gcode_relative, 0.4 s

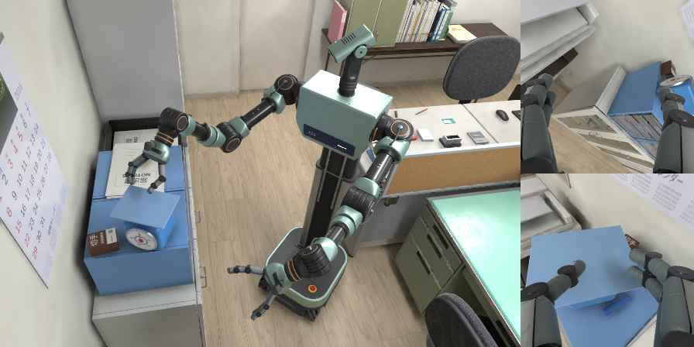R 780 -355 452, 82 7 -57, 16 -98 10, 54, tips 0 -36 145, 12 35 147, -12 35 147. L 834 97 326, 60 -61 -53, -21 -75 63, 126, tips 0 75 145, 12 -74 147, -12 -74 147. Camera 1300 399 1390, -60 -36 -71, -56 83 6

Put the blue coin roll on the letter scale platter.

T1 G91 G1 X-27.0 Y-25.6 Z-1.8 A0.0 B0.1 C7.2 S105.3
T1 M100 (thumb) 0.0 -26.1 0.1
T1 M100 (index) 0.0 26.4 0.4
T1 M100 (middle) 0.0 26.0 0.2
T2 G91 G1 X0.1 Y0.2 Z-0.2
